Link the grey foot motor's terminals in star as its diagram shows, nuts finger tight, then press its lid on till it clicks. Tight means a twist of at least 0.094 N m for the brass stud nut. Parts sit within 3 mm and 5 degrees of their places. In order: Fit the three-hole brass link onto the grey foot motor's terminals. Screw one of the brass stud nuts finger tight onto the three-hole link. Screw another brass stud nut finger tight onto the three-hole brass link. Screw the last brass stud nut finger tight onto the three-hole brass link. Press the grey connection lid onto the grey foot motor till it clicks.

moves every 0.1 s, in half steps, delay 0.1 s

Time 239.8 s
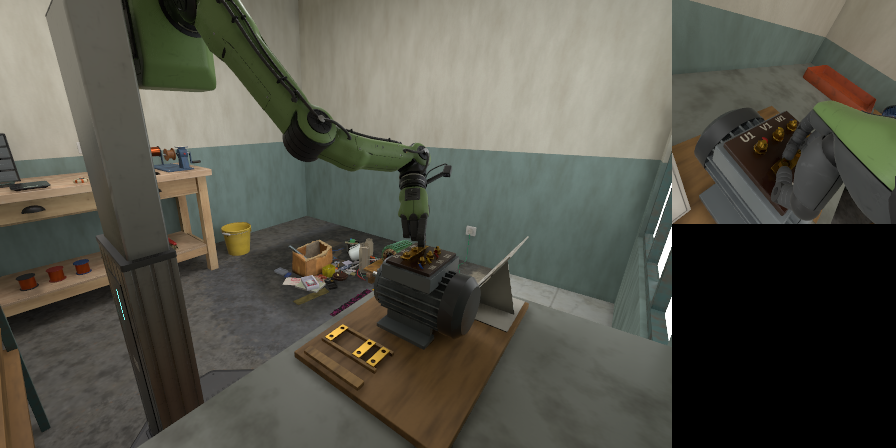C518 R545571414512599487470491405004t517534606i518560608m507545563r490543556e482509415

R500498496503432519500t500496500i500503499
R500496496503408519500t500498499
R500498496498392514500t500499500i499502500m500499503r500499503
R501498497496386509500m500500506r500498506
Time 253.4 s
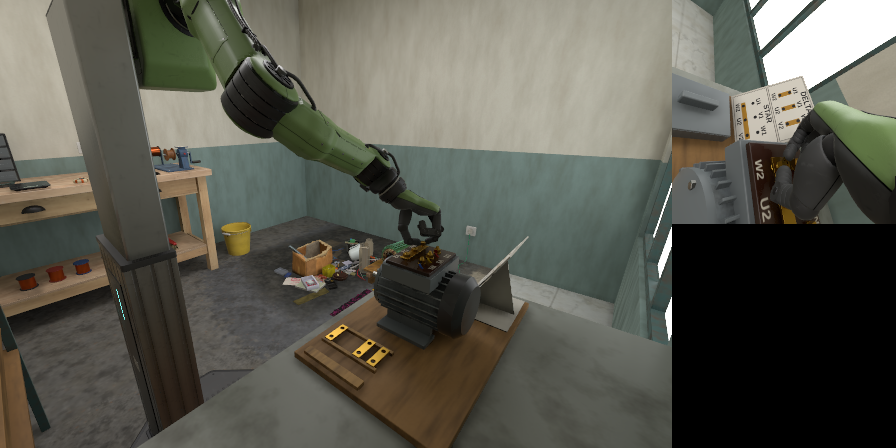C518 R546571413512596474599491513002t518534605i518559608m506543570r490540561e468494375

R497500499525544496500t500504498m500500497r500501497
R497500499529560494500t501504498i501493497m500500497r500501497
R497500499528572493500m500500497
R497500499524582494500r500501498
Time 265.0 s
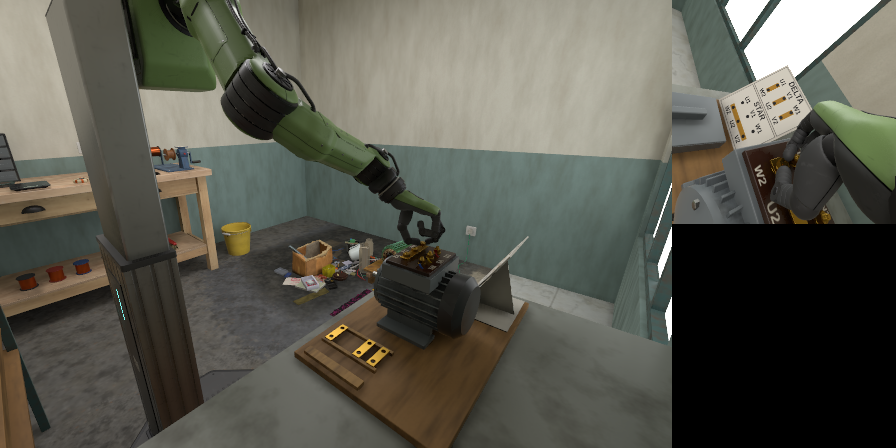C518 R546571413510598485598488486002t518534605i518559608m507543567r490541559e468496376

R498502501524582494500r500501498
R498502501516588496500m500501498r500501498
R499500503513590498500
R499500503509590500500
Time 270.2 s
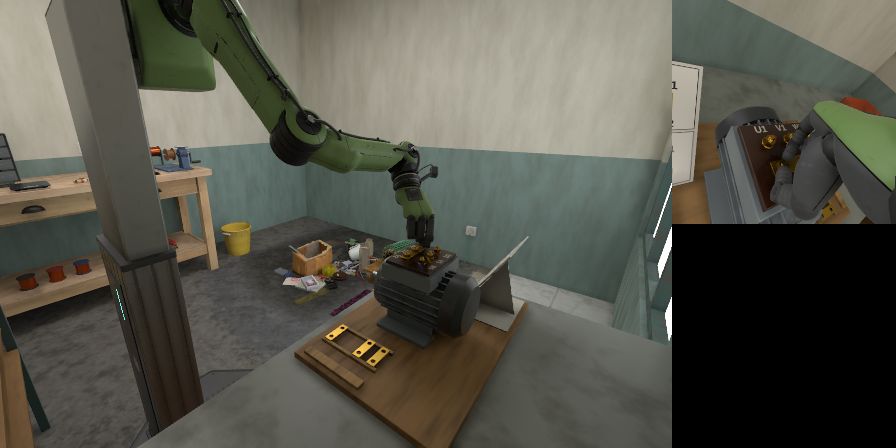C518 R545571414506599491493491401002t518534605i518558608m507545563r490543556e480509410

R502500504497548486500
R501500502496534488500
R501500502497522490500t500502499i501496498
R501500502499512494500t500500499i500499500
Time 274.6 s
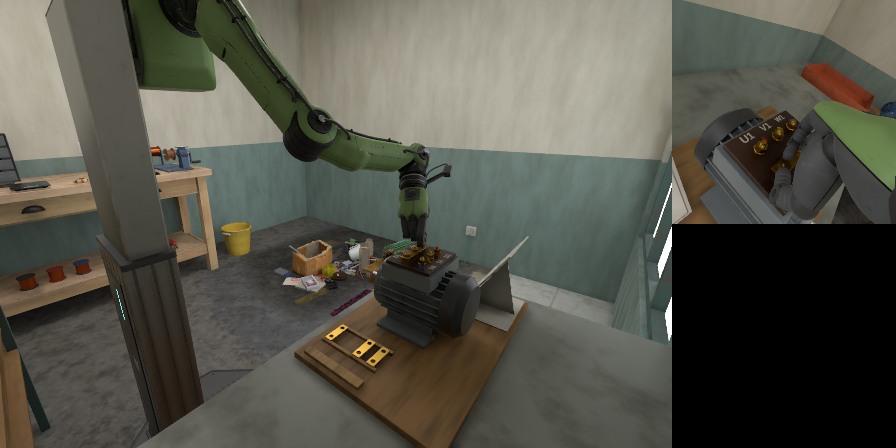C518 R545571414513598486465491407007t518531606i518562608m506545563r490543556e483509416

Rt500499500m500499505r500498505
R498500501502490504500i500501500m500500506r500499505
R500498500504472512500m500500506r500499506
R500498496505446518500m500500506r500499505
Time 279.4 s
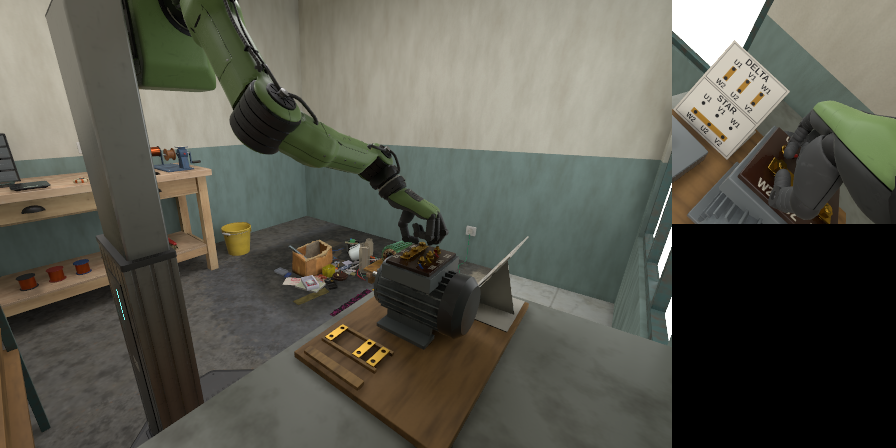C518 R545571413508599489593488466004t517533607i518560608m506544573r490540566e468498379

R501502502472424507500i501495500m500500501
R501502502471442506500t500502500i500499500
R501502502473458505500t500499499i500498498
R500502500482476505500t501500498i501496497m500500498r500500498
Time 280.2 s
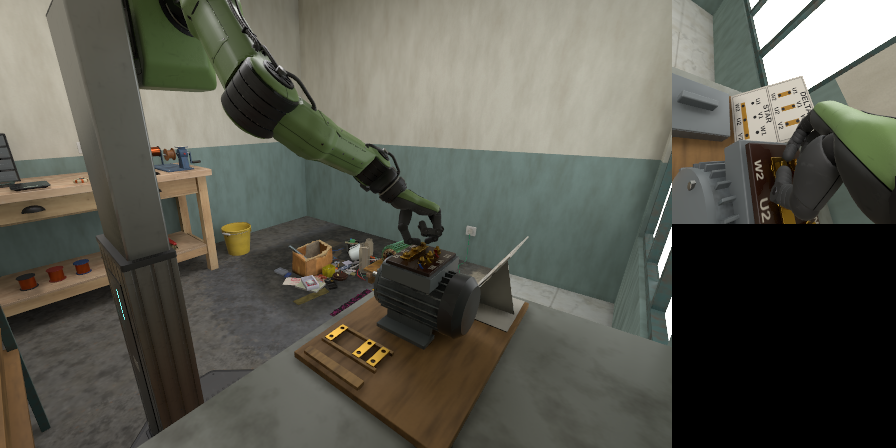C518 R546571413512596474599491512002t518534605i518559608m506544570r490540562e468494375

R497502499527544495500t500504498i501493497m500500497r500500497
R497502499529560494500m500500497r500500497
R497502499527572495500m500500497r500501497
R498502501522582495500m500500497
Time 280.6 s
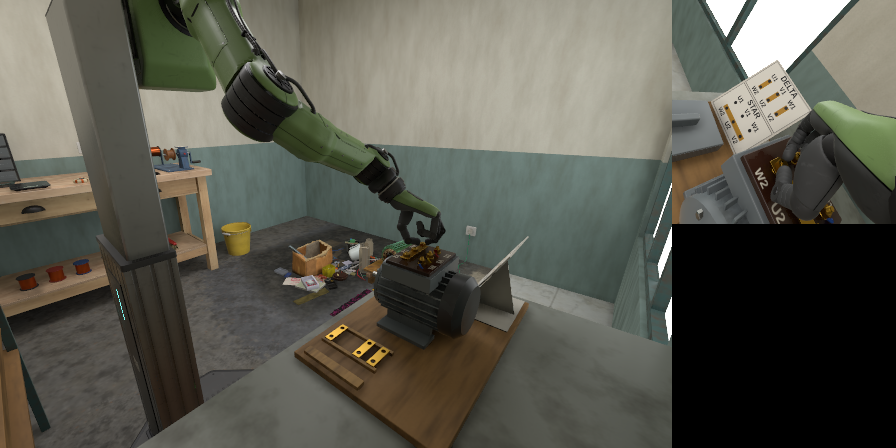C518 R546571413509599487597488479002t517535605i518559608m507544567r490540559e468496376

R498502501518588495500m500500497r500501498
R499502503513590498500
R499502503509592500500
R499502503506592499500m500501499r500502499
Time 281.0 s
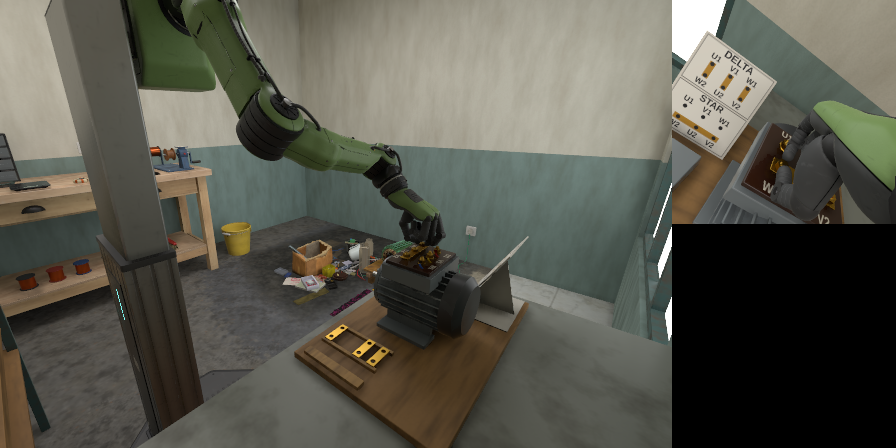C518 R545571414505600494562492422002t517535605i518558608m507544564r490541556e470506391

R499502503504592498500
R499502503502588495500
R500502504500584491500
R500502504498576487500
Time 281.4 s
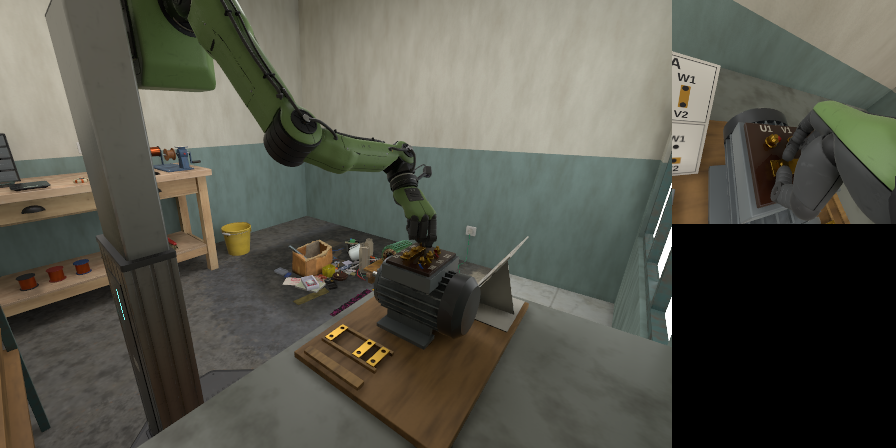C518 R545571414505600492506492401002t517535605i518559608m507545563r490543556e478509407

R502500504497564486500
R501500502495548487500
R501500502496534488500
R503500501497522490500t501502499i501496498
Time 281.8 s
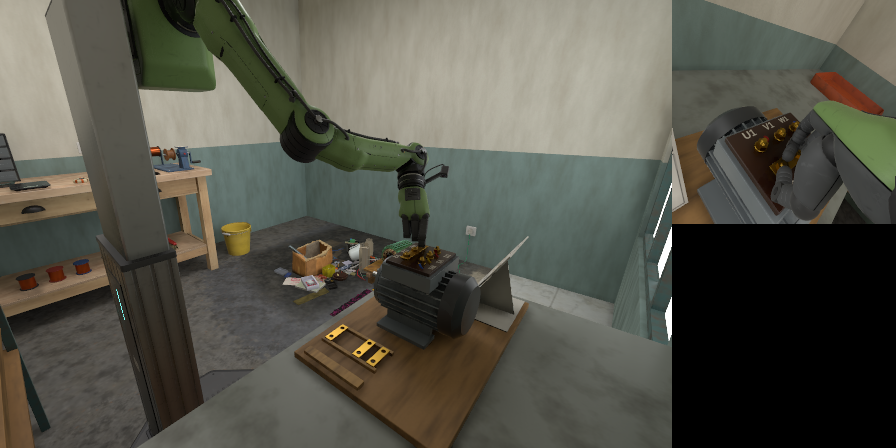C518 R545571414511599487471491405002t517535605i518558608m507545563r490543556e482509415

R503500501499512494500t500500499i500500499
Rt500498500i500502500
R501500502500504500500t500496501i500503500
Ri499504500
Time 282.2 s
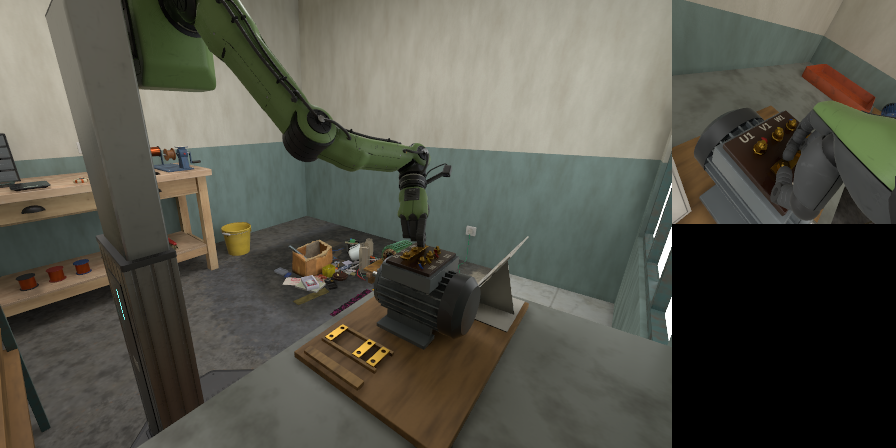C518 R545571414513598486466491406005t517533605i518560608m507545563r490543556e483509416

R498500501i499504500m500499504r500498504
Rt500499500m500498507r500497506
R499500498502490504500i500501500m500498507r500497507
R500498500503472510500m500500506r500499506
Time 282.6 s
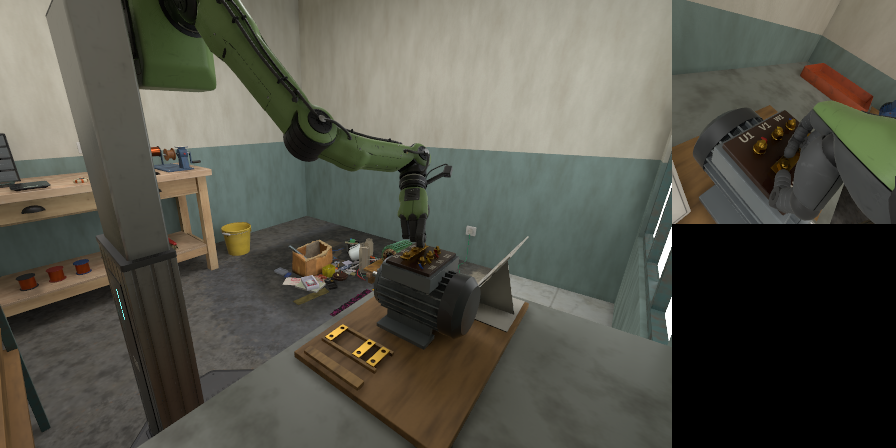C518 R545572415512598487468491406008t517530606i518564608m507543569r490540562e483509416

R499498498504446516500m500501504
R498498496504418521500m500501503
R499498494502398517500r500500501
R500498496498388510500
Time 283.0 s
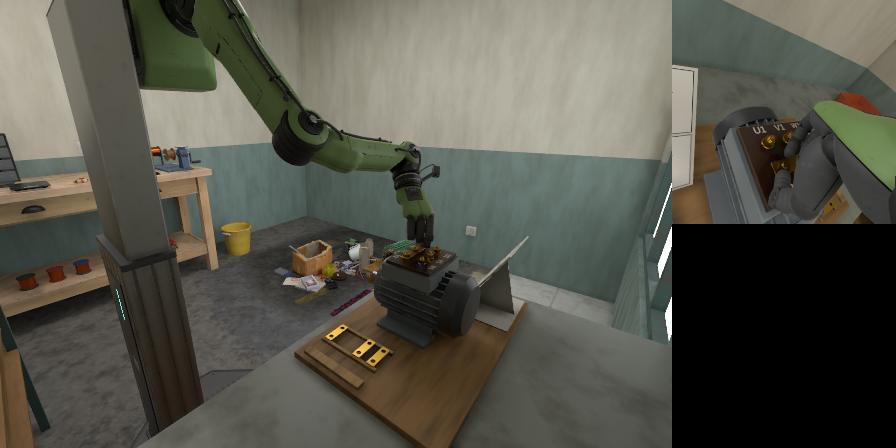C518 R545571414505600493520492402009t517530606i518564608m507544574r490540565e476509403

R501498497496384505500
R502498499492382502500
R503500501486386503500t500505500i500495500
R501502502480392506500
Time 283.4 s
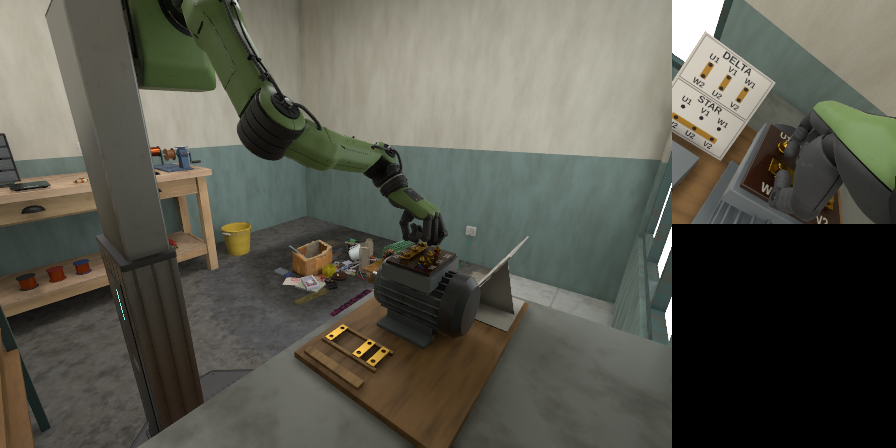C518 R545571413507599492580490441008t517530606i518564608m507544574r490540566e469504387

R502502504476406506500i501495500
R501502502472424507500t501499500i501495500
R501502502471444506500t501496500i501495500
R501502502473460505500t500499500i500498499
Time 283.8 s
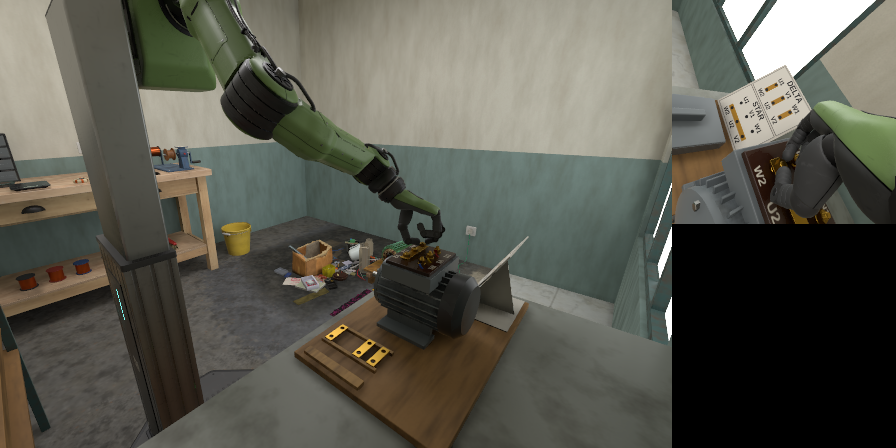C518 R546571413511597480599489500003t518534606i518559609m507544574r490540566e468495376

R500502500482476505500t500502499i500497497m500500498r500501498
R497502499494492501500m500500497r500500497
R497500499504506500500t500504498i501495497m500500497r500500497
R497500499513516498500t500504499i501494498m500500497r500500497
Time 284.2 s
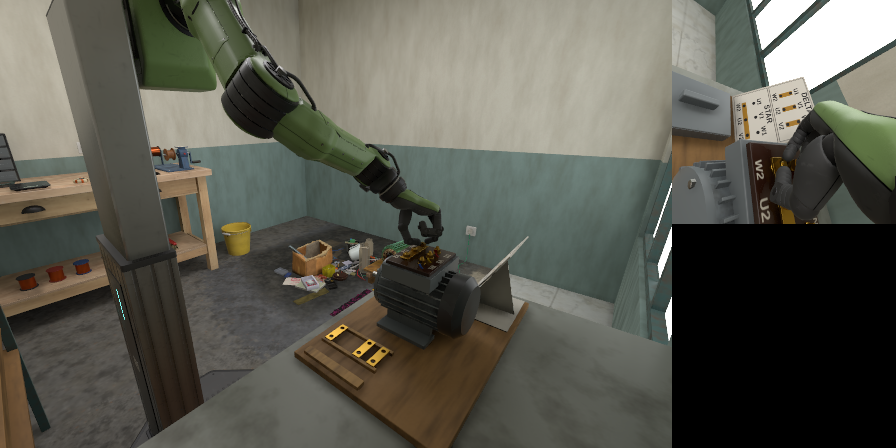C518 R546571413513595472599491515002t518534605i518559608m507544571r490540563e468494375

R497500499519530497500i501493497m500500497r500500497
R497502499527544495500t501504498m500500497r500500497
R497502499529560494500m500500497r500501497
R497502499529572494500m500500497r500501497
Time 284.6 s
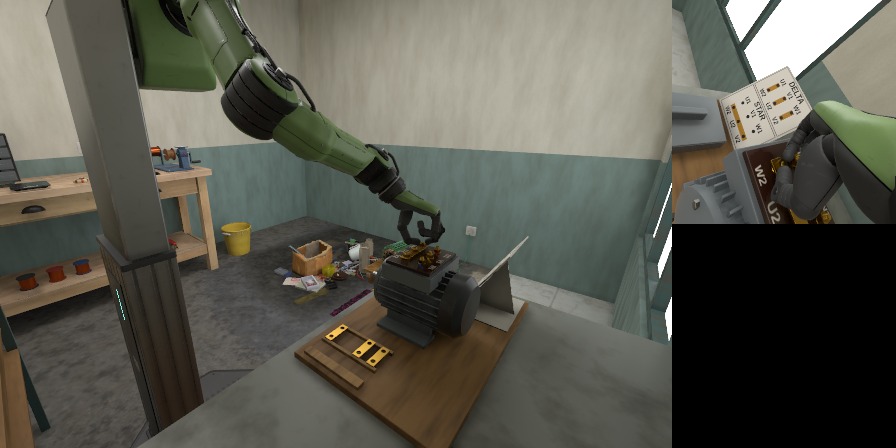C518 R546571413510598483599488492002t517535605i518559608m507544568r490540559e468495376

R498502501522582495500m500500497
R498502501516586496500m500500497r500501498
R499500503513590498500m500501498
R499500503509592500500
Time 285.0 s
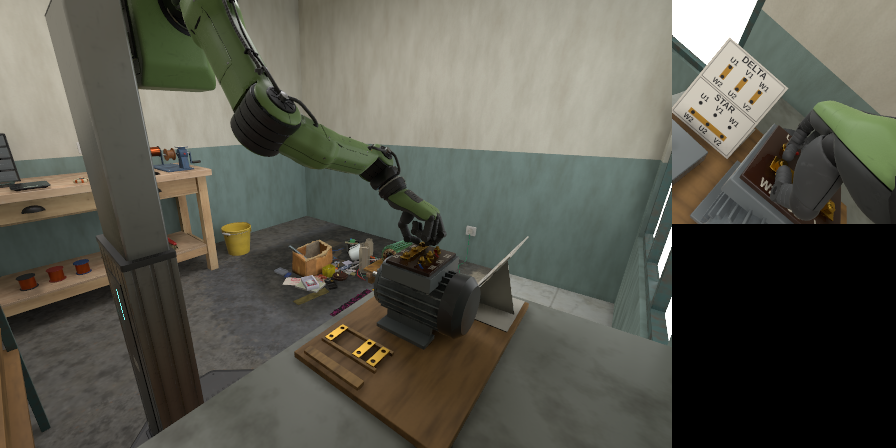C518 R545571413507600494573491433002t518535605i518558608m507544564r490542556e469504387

R499500503506592499500
R499500503504590498500
R500500504502588495500
R500500504500584491500
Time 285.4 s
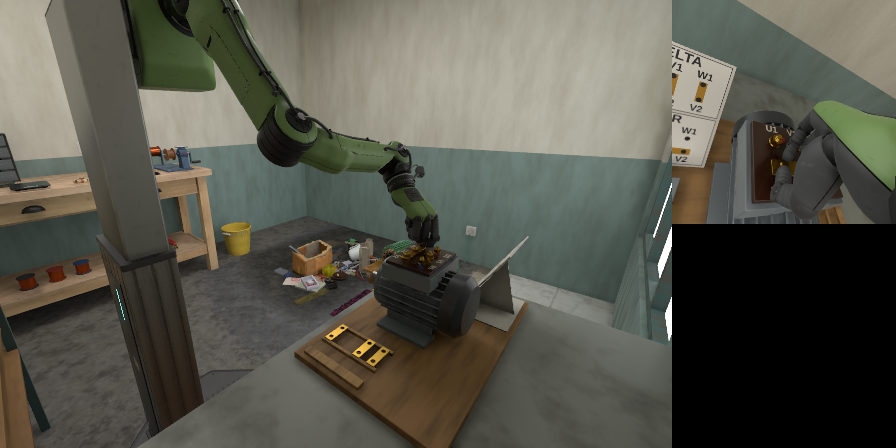C518 R545571414504600493520493402002t518535605i518558608m507545563r490542556e476509404

R500500504498576487500
R502500504497562486500
R502500504497548486500
R501500502496534488500
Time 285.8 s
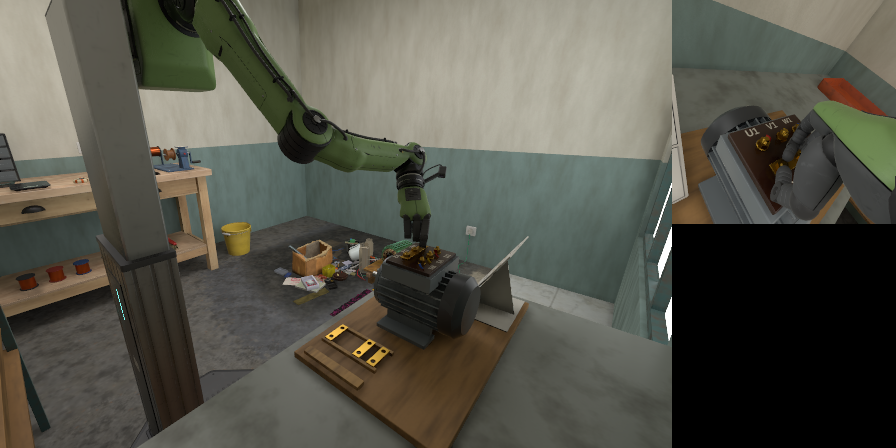C518 R545571414510599489476491403002t518535605i518558608m507545563r490542556e482509414

R503500501498522492500t500502499i500496498
R503500501499512494500t500500499i500499500
R503500501500496500500t500498500i500502500
R500500500503476510500t501497501i500503500
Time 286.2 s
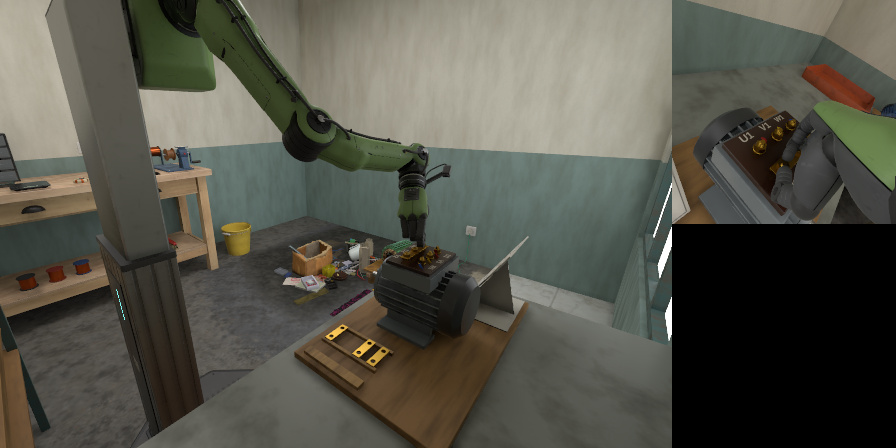C518 R545571414512598487468492406003t517534605i518559608m507545563r490542556e482509415

R499498498505448518500t500496501i499504500
R500498496504420521500i499504500m500500502r500499502
R500496496502398517500m500499505r500499505
R498496496498388510500m500500506r500498506
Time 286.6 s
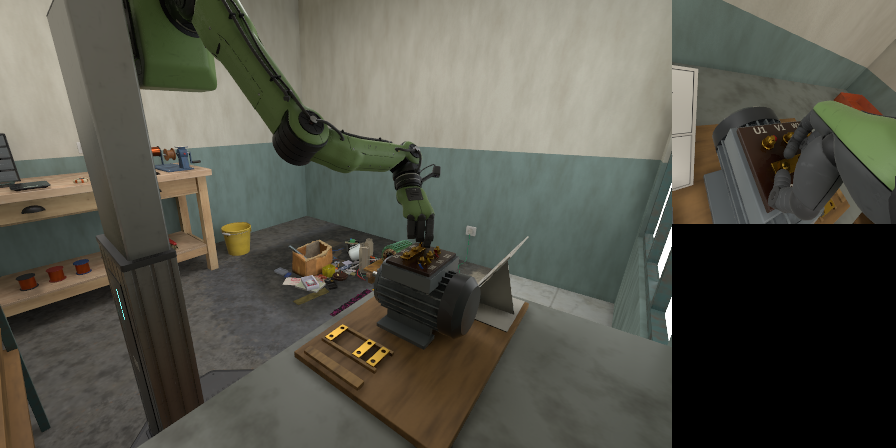C518 R545571414505600493520492402009t517530606i518564608m507544566r490541558e476509404

R499498498496384504500m500500506r500499506
R502500499492382502500m500500505r500500505
R503500501486386503500t500504501i501495500m499499505
R503502501480392505500r500500502
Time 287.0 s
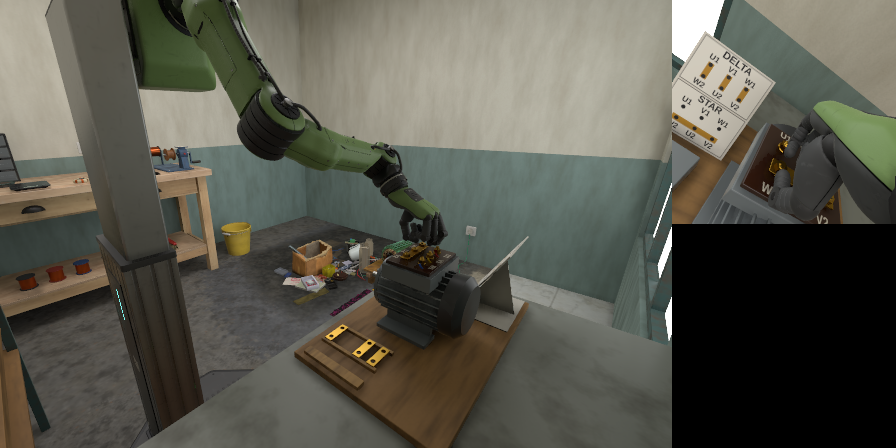C518 R545571413508599491585489449007t517531606i518563608m506544573r490541565e468501382

R501504502474406506500t500504500i501495500m500500501
R501504502472424507500i500495500
R501500502471444506500i500495500
R501500502475460504500t500498500i500498499
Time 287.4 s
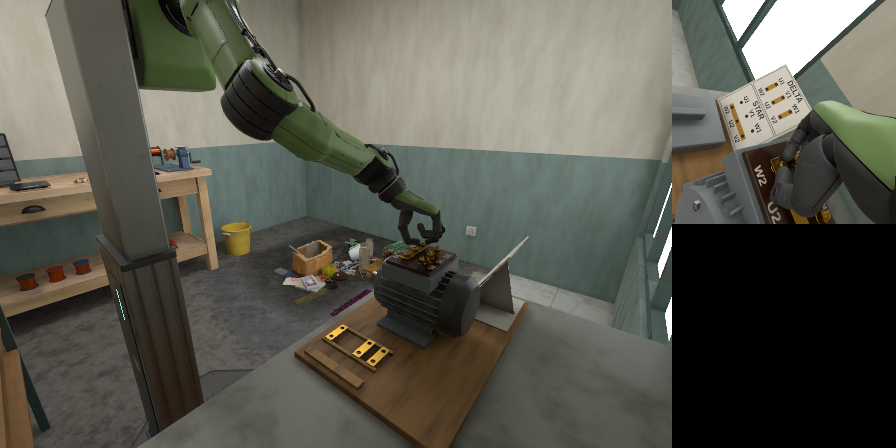C518 R546571413511597478599489504002t517534606i518559609m506544574r490540566e468494375

R500502500484476504500t501500498i501497497m500500499r500500499
Rt501501498i501496497m500500497r500500497
R497500499504506500500t500504498i501494497m500500497
R497500499513516498500t500504499m500500497r500500497
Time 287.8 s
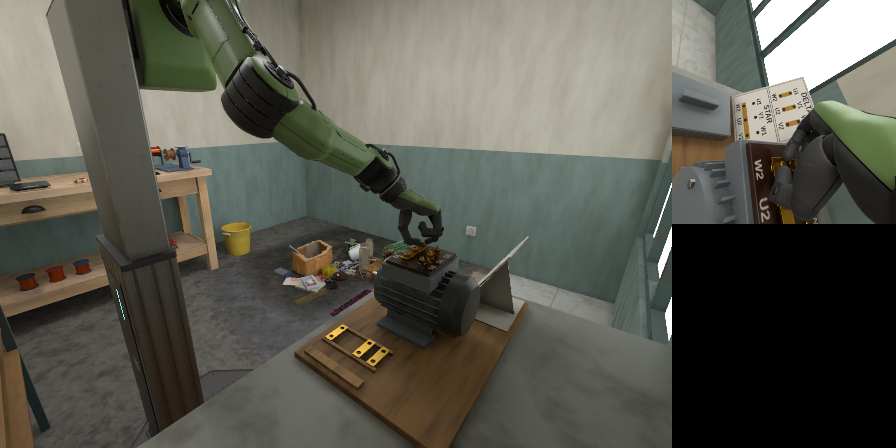C518 R546571413513595473599491515002t518534605i518558608m507544571r490540564e468494375

R497500499519530497500t500504499i501493497m500500497r500500497
R497502499525544496500m500500497r500500497
R497502499529560494500m500500497r500500497
R497502499529572494500t501504498m500500497r500501497
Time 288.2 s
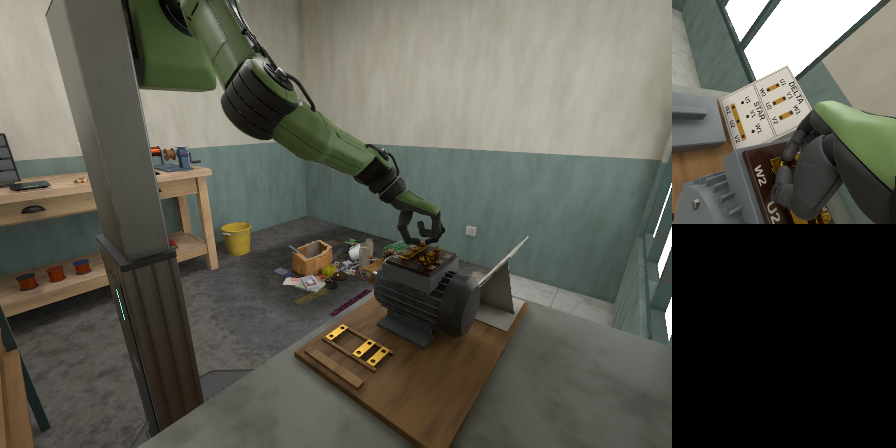C518 R546571413510598483599488491001t517535606i518559608m507544568r490540560e468495376

R498502501522580495500m500500497r500501497
R499502503516586496500m500500497
R499502503513590498500
R497502504509592500500m500501498r500501499
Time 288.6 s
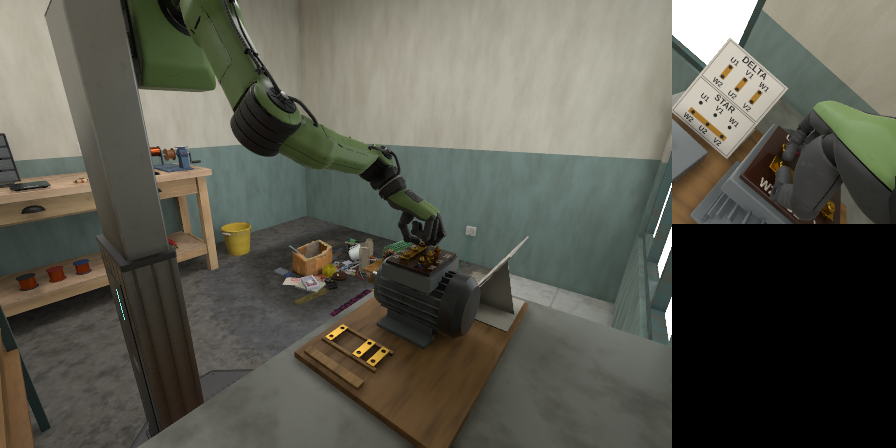C518 R545571413506600493574491433002t518534606i518558608m507544564r490541557e469504387

R499500503506592499500
R500500504504592498500
R500500504502588495500
R500500504500584491500
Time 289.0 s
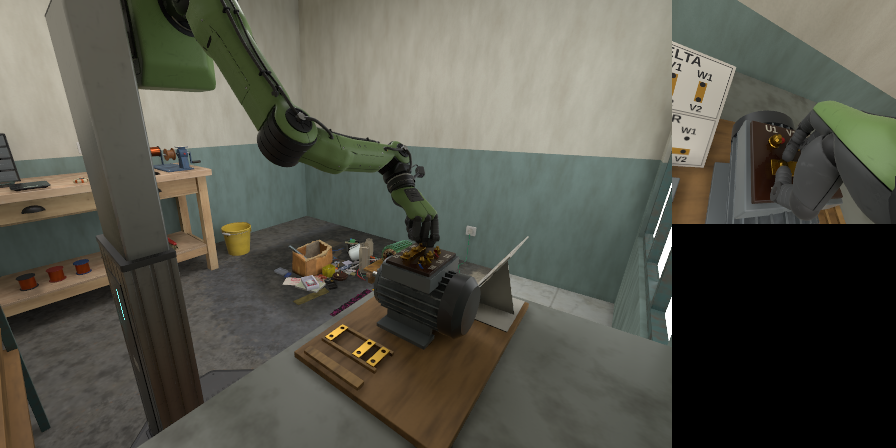C518 R545571414504600493520493402002t518534606i518558608m507545563r490542556e476509404

R502500504498576487500
R502500504496564484500
R502500504497548486500
R502500504496532488500
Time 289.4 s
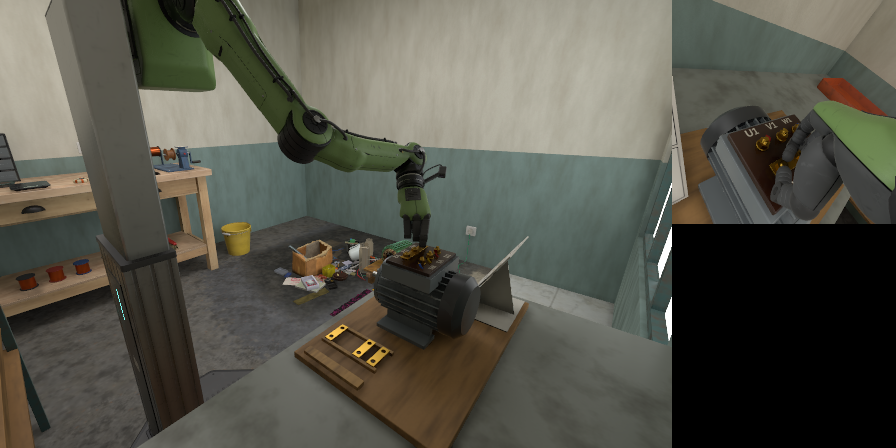C518 R545571414509599489479491403002t518534606i518558608m507545563r490542556e481509412

R503500501498520492500t501502499i501496499
R503500501499512494500t499500500i500499500
R503500501498508496500t500498500i500502500
Rt500497500i499503499
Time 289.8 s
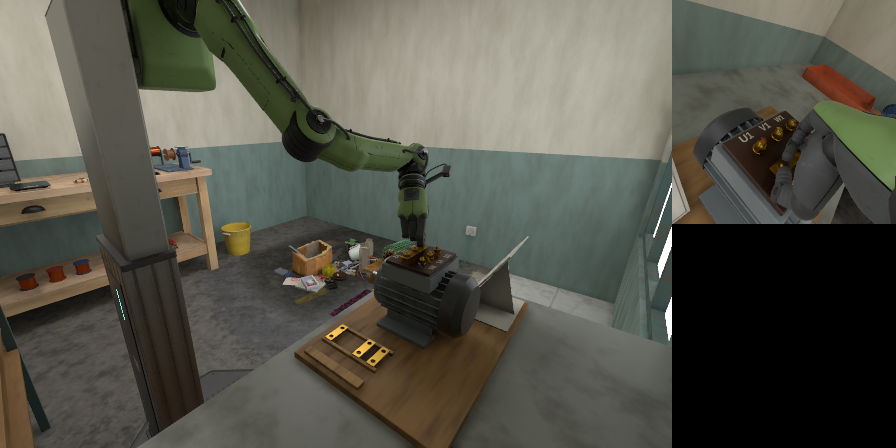C518 R545571414513598486466491406003t517534606i518559608m507545563r490542556e483509416

R501500502500502500500t500495501i499504500
Rt500497500i499504500m500499504r500499503
Rt500499500m500499506r500499505
Rm500500506r500498506
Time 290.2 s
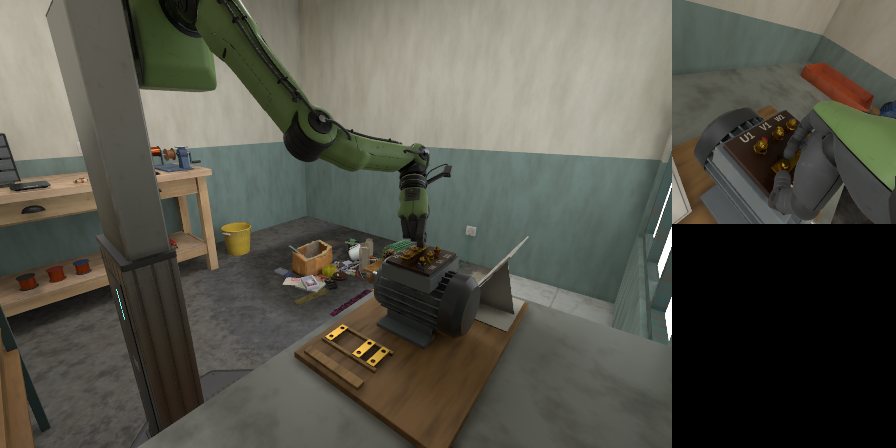C518 R545571414513598486465491407009t517530606i518563608m507544565r490542558e483509416

R500500500501498502500m500500506r500499506
R500500500502482508500m500500505
R499498498503460514500r500500503
R497498495505430518500m500500502
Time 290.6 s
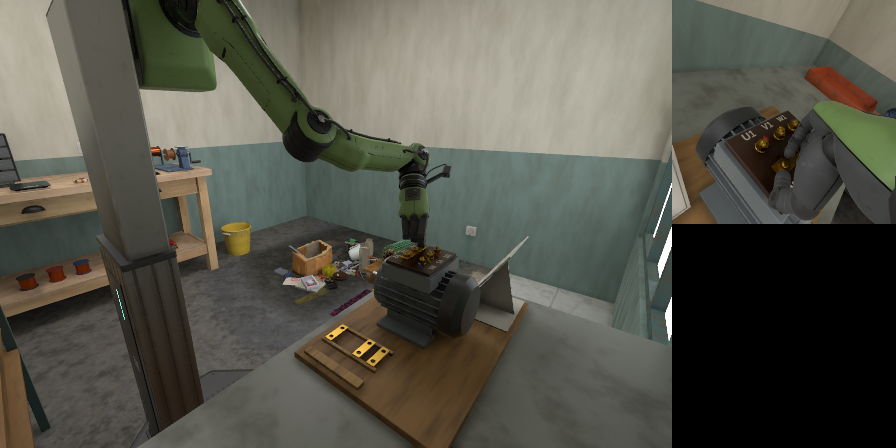C518 R545572415510599488473491404009t517530606i518564608m507544573r490540565e483509415

R500498496503408519500
R500496496500392513500
R501496497497384508500
R501500497493382504500
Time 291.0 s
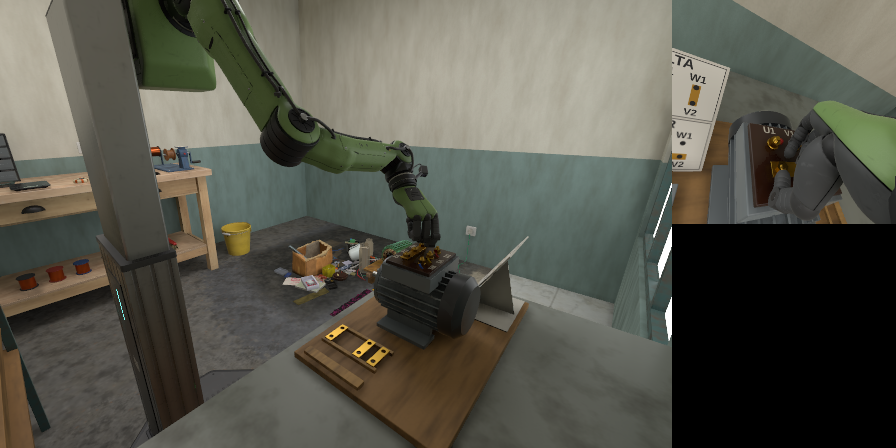C518 R545571414505600493549492413009t517530606i518564608m507543574r490540566e472507395

R500500500490384503500t500504501i500496500
R501502502484390504500i500495500
R502502504479398506500t500504500i500495500
R503502501472414507500i501495500
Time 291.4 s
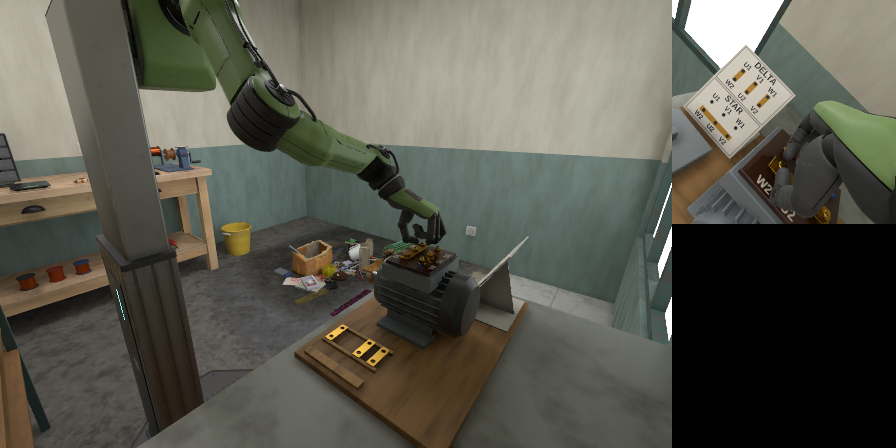C518 R545571413509599487596488474003t517534607i518560608m507543574r490540566e468497378

R503502501470432506500t500502500i501495500
R501502502473452505500t500498500i500499499
R499500503479468504500t501505496i501493495m500500499r500500499
Rt501508495i502490494m500500497r500500497
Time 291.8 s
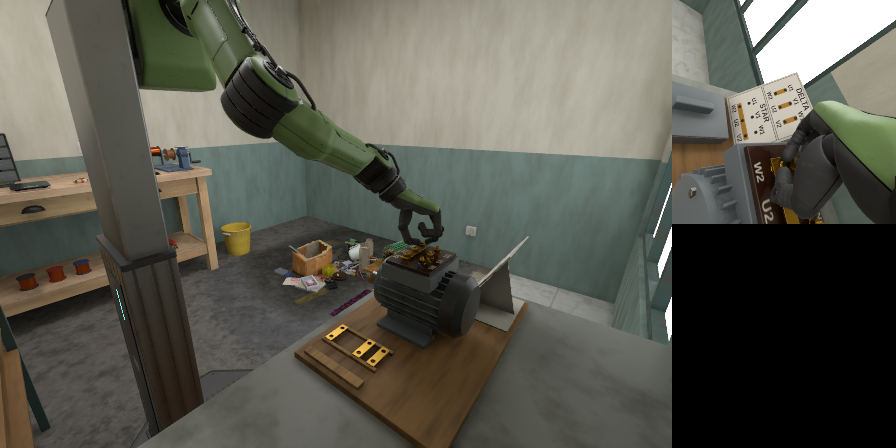C518 R546571413512596474599491511002t517534606i518559609m507544574r490540566e468494375

R499500498498498501500i502489494
R497500499508510498500t501510495i503488493m500500497r500500497
R497500499514522497500t501511495i503487493m500500497r500500497
R498502501522536495500i502486492m500500497
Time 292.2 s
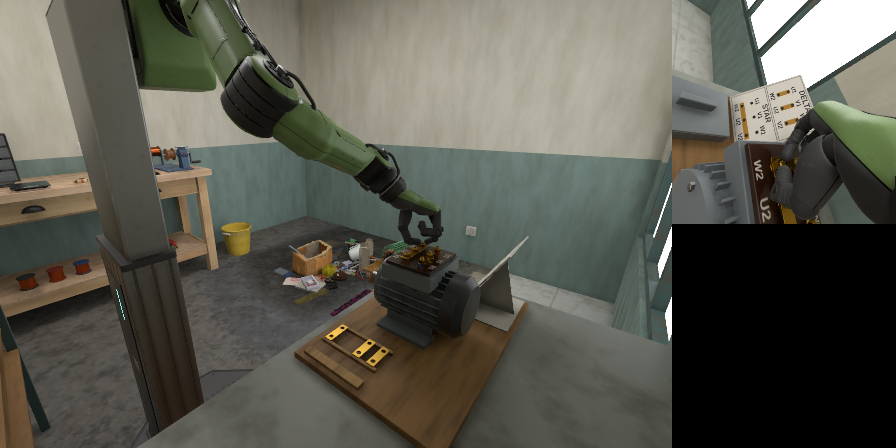C518 R546571413512596476599490509001t518535606i525557608m507544570r490540562e468494375

R498502501529550494500t502512493m500500497r500501498
R497504499529566494500
R498504496526578494500t503514493i503485491m500501498r500501498
R497504499521584496500
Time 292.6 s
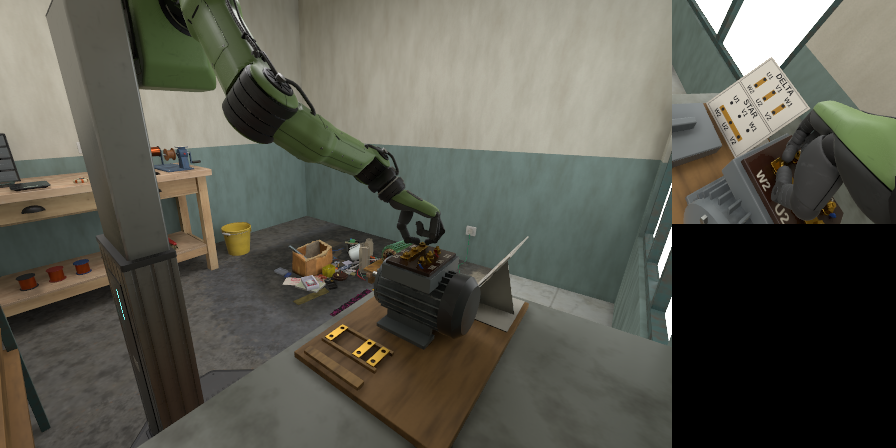C518 R545571414509599490593488465001t517535606i518558609m507544566r490541559e468498379

R497504499514588497500t503514492i504484490r500501498
R498504501509590500500t503515492i503483489m500500499
R498504501507592501500
R498502501504592500500t503516491i504482489m500500499
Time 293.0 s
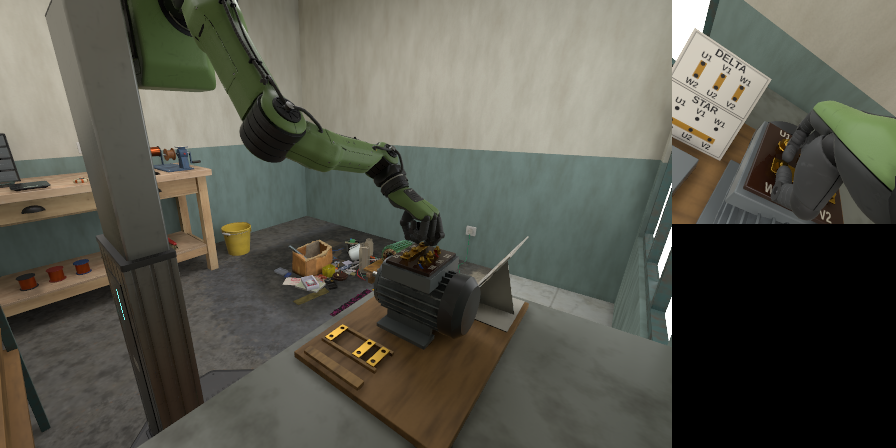C518 R545571414506600494562492422002t517535606i518558609m507545565r490542558e470505389

R498504501503590496500
R498504501501586493500t503518490i504482488m500500499r500501499
R499502503499580489500t503518489i504481487
R499502503497570486500
